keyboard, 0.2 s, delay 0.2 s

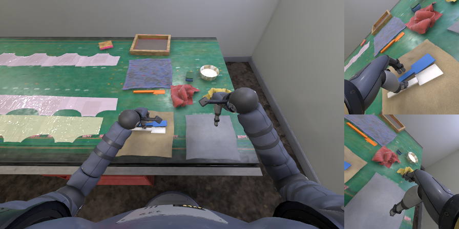R 181 492 358, 0 100 0, 0 0 100, 96, tips 15 -12 123, 21 106 124, 4 106 125, -13 107 122, -28 104 102. L -137 616 378, 0 100 0, -2 0 -100, 28, tips 15 -25 125, 24 -68 125, 6 -68 125, -10 -40 65, -21 -39 58. Base. Head 0 55. Camera 1504, 0 82 57, 100 0 0

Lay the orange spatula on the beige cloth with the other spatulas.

L> a1 r8 w19 q1
